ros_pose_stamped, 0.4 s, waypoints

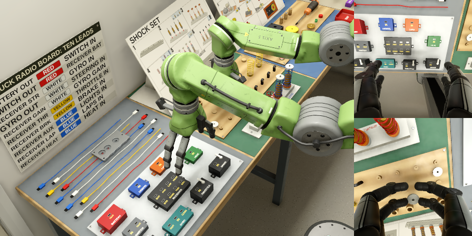R 566 9 57, 1 0 -100, 24 97 1, 10, tips 19 -15 129, 18 11 128, -18 18 131, -18 -18 131. L 473 312 151, 0 0 -100, 0 -100 0, 126, tips 18 74 147, 18 -74 147, -18 -74 147, -18 74 147. Base. Camera 34 832 910, 49 -54 -69, -79 -61 -8
right_pose: {position: {x: 0.5655, y: 0.0092, z: 0.0572}, orientation: {x: 0.120, y: 0.993, z: 0.002, w: 0.005}}
right_gripper: {position: 0.0100}
right_thumb: {thumb_x: 0.0185, thumb_y: -0.0154, thumb_z: 0.1289}
right_index: {index_x: 0.0184, index_y: 0.0107, index_z: 0.1285}
right_middle: {middle_x: -0.0184, middle_y: 0.0178, middle_z: 0.1310}
right_ring: {ring_x: -0.0184, ring_y: -0.0180, ring_z: 0.1309}
left_pose: {position: {x: 0.4727, y: 0.3119, z: 0.1508}, orientation: {x: 1.000, y: 0.000, z: 0.000, w: 0.002}}
left_gripper: {position: 0.1261}
left_thumb: {thumb_x: 0.0184, thumb_y: 0.0740, thumb_z: 0.1466}
left_index: {index_x: 0.0184, index_y: -0.0741, index_z: 0.1465}
left_middle: {middle_x: -0.0184, middle_y: -0.0741, middle_z: 0.1465}
left_ring: {ring_x: -0.0184, ring_y: 0.0741, ring_z: 0.1465}
base: {forward: 0.0000, left: 0.0000, turn_left: 0.000}

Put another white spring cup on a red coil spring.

right_pose: {position: {x: 0.4800, y: -0.0393, z: 0.0955}, orientation: {x: 0.211, y: 0.977, z: 0.002, w: -0.001}}
right_gripper: {position: 0.0098}
right_thumb: {thumb_x: 0.0185, thumb_y: -0.0158, thumb_z: 0.1296}
right_index: {index_x: 0.0184, index_y: 0.0098, index_z: 0.1286}
right_middle: {middle_x: -0.0184, middle_y: 0.0115, middle_z: 0.1285}
right_ring: {ring_x: -0.0184, ring_y: -0.0121, ring_z: 0.1284}
left_pose: {position: {x: 0.4718, y: 0.3114, z: 0.1515}, orientation: {x: 1.000, y: 0.000, z: 0.000, w: 0.001}}
